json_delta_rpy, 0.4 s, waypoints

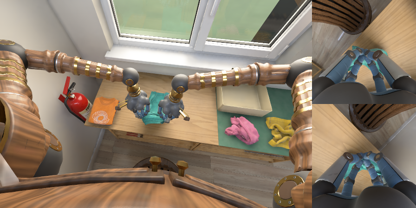R 420 -1 1025, -21 14 -97, 2 99 13, 3, tips 0 -11 179, 10 -2 179, -2 12 179, -16 0 177. L 422 150 1025, -21 -14 -97, 0 99 -14, 0, tips 0 8 181, 10 1 182, -3 -10 180, -14 -1 178. Base. Camera 101 11 1795, 46 7 -88, 15 -99 0

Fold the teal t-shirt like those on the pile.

{"right": {"position": {"x": 5.1, "y": 0.5, "z": 2.2}, "rotation": {"roll": 0.0, "pitch": 0.0, "yaw": -0.4}, "grip": 0.00, "thumb": {"thumb_x": 0.0, "thumb_y": 27.0, "thumb_z": -18.9}, "index": {"index_x": -37.3, "index_y": 2.1, "index_z": -29.4}, "middle": {"middle_x": 2.1, "middle_y": -38.0, "middle_z": -29.2}, "ring": {"ring_x": 34.3, "ring_y": -0.1, "ring_z": -24.4}}, "left": {"position": {"x": 5.4, "y": -0.5, "z": 1.1}, "rotation": {"roll": 0.4, "pitch": 0.6, "yaw": 1.0}, "thumb": {"thumb_x": 0.0, "thumb_y": -29.7, "thumb_z": -21.7}, "index": {"index_x": -43.2, "index_y": -1.0, "index_z": -32.6}, "middle": {"middle_x": 2.4, "middle_y": 38.5, "middle_z": -29.9}, "ring": {"ring_x": 35.1, "ring_y": 1.0, "ring_z": -25.6}}, "base": {"forward": 0.0, "left": 0.1, "turn_left": 0.0}}
